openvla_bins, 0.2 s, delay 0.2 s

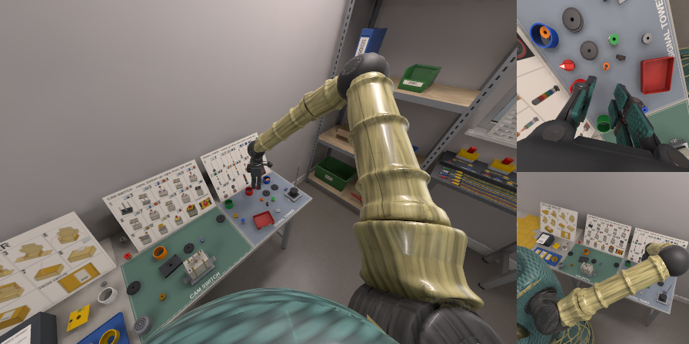R -10 66 969, 0 75 66, -5 66 -75, 33. Base. Camera 837, 0 -75 -66

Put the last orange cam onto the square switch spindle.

134 139 137 128 128 128 75 128 128 128
